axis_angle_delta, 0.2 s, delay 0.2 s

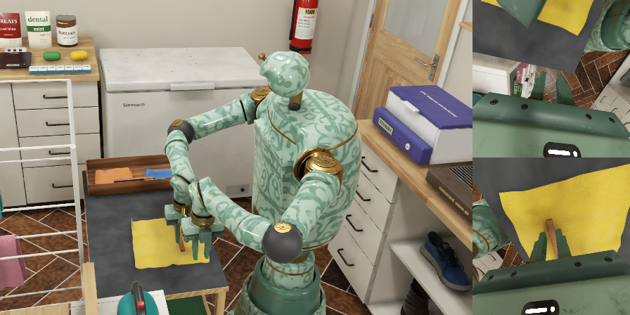R 411 44 38, 0 -2 -100, 100 -2 0, 19. L 394 216 114, -1 -1 -100, -100 0 1, 22. Base. Camera 712 1371 1132, -28 -82 -50, -96 28 8

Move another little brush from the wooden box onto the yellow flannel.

right position: 0.2 -2.2 2.8; rotation: 0.09 0.03 -1.00 3.7
left position: 0.0 0.0 0.0
base: 0.0 0.0 0.0
